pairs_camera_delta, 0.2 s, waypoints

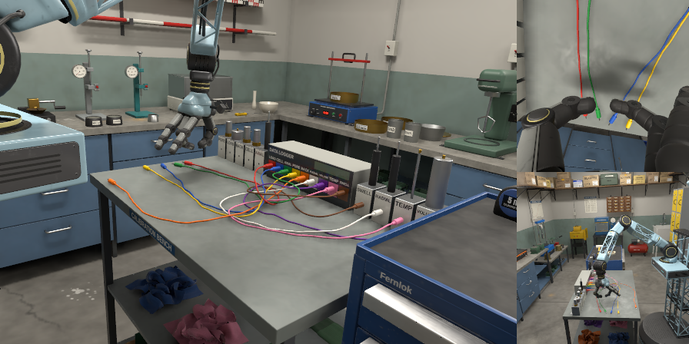R -198 -77 1261, -10 96 26, -60 15 -79, 22, tips 0 -23 158, 30 125 157, 0 21 160, -30 124 157. Base. Camera 1242, 6 -95 -29

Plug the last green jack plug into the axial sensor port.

position x=-36 y=-12 z=+29 rotation rx=+1.3 ry=-7.3 rz=-3.4 grip=+1 thumb thumb_x=+0 thumb_y=+0 thumb_z=+0 index index_x=+0 index_y=+0 index_z=+0 middle middle_x=+0 middle_y=+0 middle_z=+0 ring ring_x=+0 ring_y=+0 ring_z=+0 | base forward=+0 left=+0 turn_left=+0.0
